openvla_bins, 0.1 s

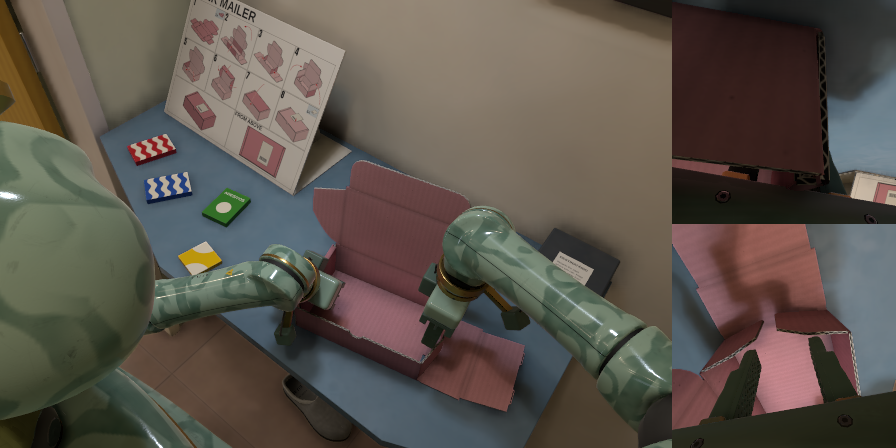R 152 153 785, -10 63 77, -51 63 -58, 45. L -25 100 905, 24 13 96, -87 -42 27, 30. Base. Camera 761, 3 -67 -74

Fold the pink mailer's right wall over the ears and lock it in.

139 131 125 129 146 149 90 128 128 128 128 128 128 70 128 128 128
